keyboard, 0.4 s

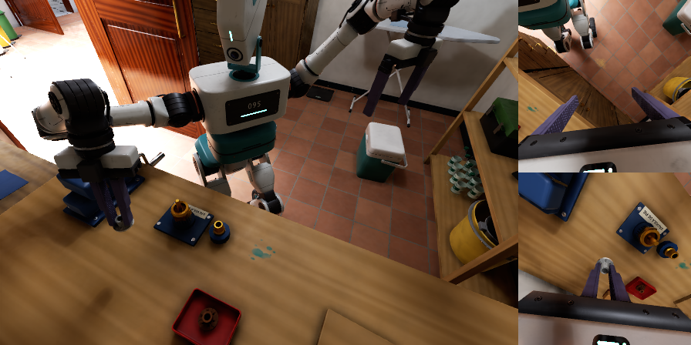R -287 466 286, 1 96 -29, 100 1 7, 20. L 368 340 589, 0 100 0, 88 0 47, 128. Base. Camera 606, 3 73 68, 100 -4 0

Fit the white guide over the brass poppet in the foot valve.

R> d71 r11 w55 q11 x7
